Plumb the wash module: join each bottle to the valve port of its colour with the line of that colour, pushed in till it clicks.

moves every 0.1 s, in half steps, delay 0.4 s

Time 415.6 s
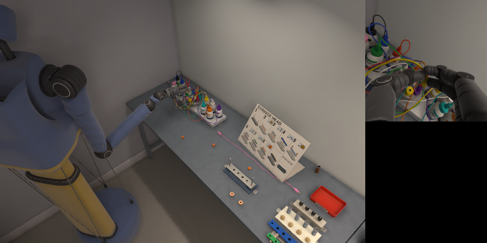C544 R474796640569529566570451448000t500487661i515503658m485512661e333807513

R507544503529504512500
R504548499520504508500
R500538500511502504500
R498526498
R498510498
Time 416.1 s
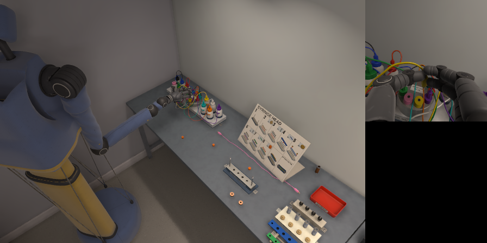C544 R479805642572515568569489429000t500487661i515503658m485512661e328806518

R498502498
hold
hold
hold
hold
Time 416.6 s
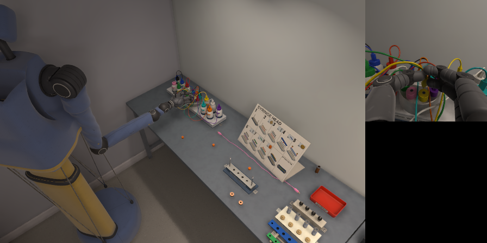C544 R479812642572512568569494428000t500487661i515503658m485512661e327806518

hold
R498494498
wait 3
R498498498498500500500
R498502498493500504500
R498504498491500506500
R497504497493500506500
R499504496495500503500
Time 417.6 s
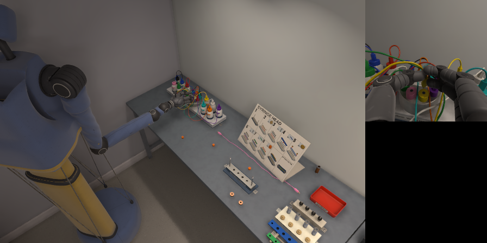C544 R479812642572513568569494428000t500487661i515503658m485512661e327806518

R500506498
R498508500
R498508498
R498508498
R498510498
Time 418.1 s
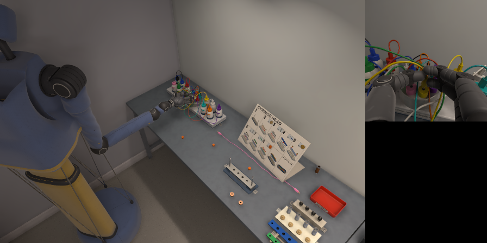C544 R479814641572520567569492428000t500487661i515503658m485512661e328806519

R498512498
R498512498
R498516498
R498518498
R498514498
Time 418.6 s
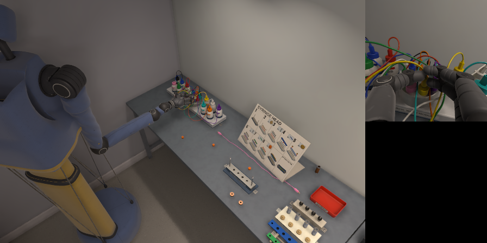C544 R479816641572519567569492428000t500487661i515503658m485512661e328806519

hold
hold
R496506501t500522483i500488492m500480489
R496500501t500514489i500496496m500487493
R496498501t500497497i500511501m500502498
